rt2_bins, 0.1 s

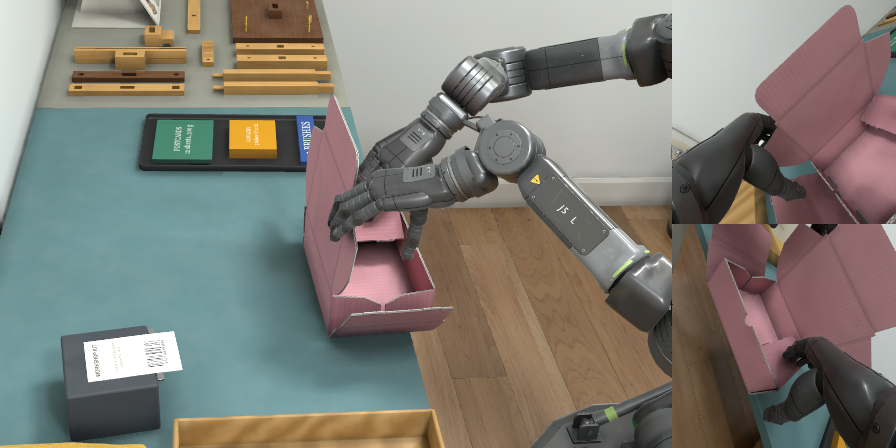R 558 -91 855, 22 -15 -96, 81 58 9, 83, tips 15 -1 125, 21 96 125, 4 98 125, -12 96 121, -28 96 107. L 630 147 957, 30 -7 -95, -93 21 -31, 85, tips 15 4 125, 21 -97 125, 4 -97 125, -13 -97 122, -27 -98 106. Base. Camera 868 1265 1722, -14 -82 -55, -99 13 5

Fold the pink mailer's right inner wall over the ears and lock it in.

0 130 127 128 129 131 142 20 128 128 128 128 127 128 128 127 128 128 128 128 128 128 128 128 128 128 128 128 128 29 128 128 128 128 128 129 128 128 128 128 128 128 128 128 128 128 128 128
